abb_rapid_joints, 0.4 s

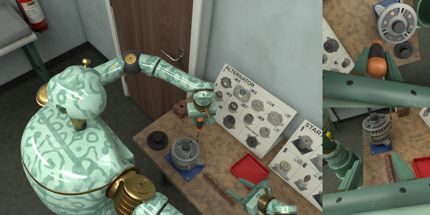R joints 60 74 -80 75 -58 95 -139, 395 -376 223, -2 88 -48, 100 1 -1, 60. L joints 106 -12 -111 60 -95 92 -84, 471 -96 287, 2 1 -100, -82 57 -1, 29. Torso joints 462. Base. Camera -71 -521 1283, 38 47 -80, 76 -65 -3
T_ROB_R: MoveAbsJ [59.7,74.3,-79.8,75.5,-58.3,95.0,-138.6], vmax, fine, tool0;
T_ROB_R: g_MoveTo 59.8;
T_ROB_L: MoveAbsJ [105.6,-11.9,-111.1,60.2,-95.1,91.7,-84.5], vmax, fine, tool0;
T_ROB_L: g_MoveTo 29.0;
Set_torso [461.9];
Set_base [0.0,0.0,0.0];

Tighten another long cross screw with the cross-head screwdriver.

T_ROB_R: MoveAbsJ [59.7,74.3,-79.8,75.4,-58.3,95.0,-138.7], vmax, fine, tool0;
T_ROB_L: MoveAbsJ [104.9,-11.9,-110.4,59.7,-96.0,92.7,-33.0], vmax, fine, tool0;
T_ROB_L: g_MoveTo 0.1;
